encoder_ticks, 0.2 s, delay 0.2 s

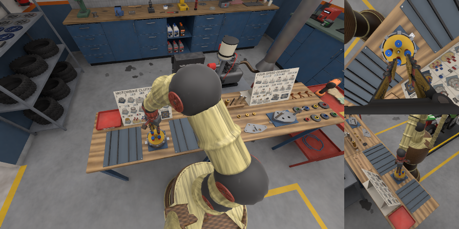R joints -26 7 37 103 0 34 67, 465 212 136, 1 0 -100, 65 76 1, 27. Torso joints 321. Base. Camera 47 180 925, 55 -11 -83, -20 -98 0
1752,2123,2464,3214,2048,2431,2806,27,321,0,0,2048

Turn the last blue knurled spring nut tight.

1775,2125,2474,3220,2054,2415,2443,27,321,0,0,2048
